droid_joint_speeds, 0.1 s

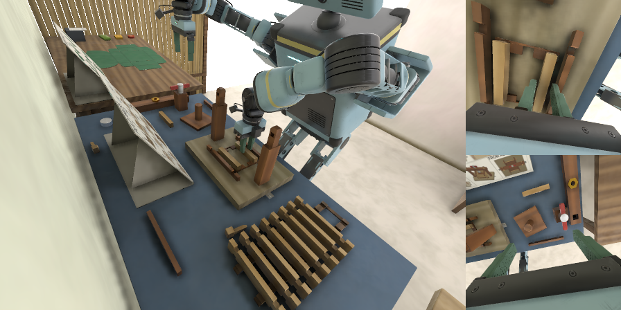R joints 151 72 -105 109 -75 103 -142, 431 -403 295, 0 0 -100, -1 -100 0, 108. L joints 136 4 -125 111 98 -54 8, 382 2 62, 0 1 -100, -100 0 0, 28. Torso joints 391. Base. Camera 849 453 567, -51 -57 -65, -80 59 11

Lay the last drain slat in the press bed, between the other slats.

[-0.18, -0.16, -0.05, -0.22, -0.10, -0.21, 0.48, 0.38, 0.37, 0.36, 0.33, 0.27, 0.36, -0.34, -0.19, 0.75, 0.000, 0.000, 0.000, 0.00]
